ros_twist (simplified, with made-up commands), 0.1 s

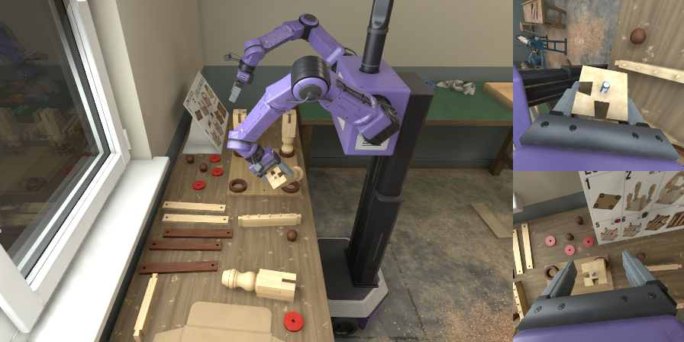R 544 -231 305, 43 0 -90, -1 -100 -1, 84. L 343 208 184, -70 2 -72, 72 -1 -70, 62. Base. Camera 411 1128 897, 2 -80 -60, -100 -2 0

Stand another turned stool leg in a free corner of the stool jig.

right_twist: {linear: {x: 0.000, y: 0.000, z: 0.000}, angular: {x: 0.00, y: 0.00, z: 0.00}}
right_gripper: {position: 0.084}
left_twist: {linear: {x: -0.052, y: -0.115, z: 0.043}, angular: {x: 0.78, y: 0.06, z: 0.74}}
left_gripper: {position: 0.042}
cmd_vel: {linear: {x: 0.000, y: 0.000}, angular: {z: 0.00}}
